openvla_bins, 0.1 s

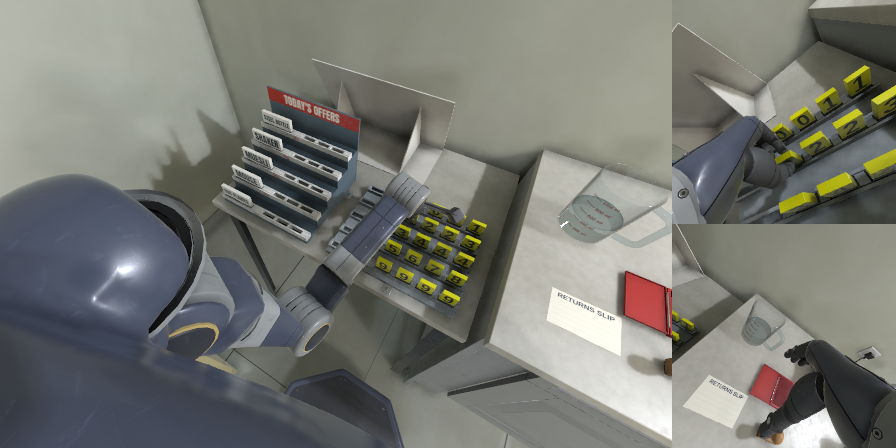R 543 68 379, 0 56 83, 53 -70 48, 96, tips 15 -12 123, 21 106 124, 4 106 125, -13 107 122, -28 104 102. L 203 -24 765, 2 54 84, -47 75 -47, 0, tips 15 -36 124, 16 -56 125, 6 -44 72, -10 -40 64, -21 -39 58. Base. Head 32 56. Camera 1471, 0 -56 -83

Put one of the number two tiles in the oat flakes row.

128 128 128 128 128 128 255 128 128 128 128 128 128 128 128 128 128 128 128 128 128 128 128 124 122 128 128 128 0 128 127 128 128 128 129 128 128 127 128 128 127 128 128 127 128 128 128 128 128
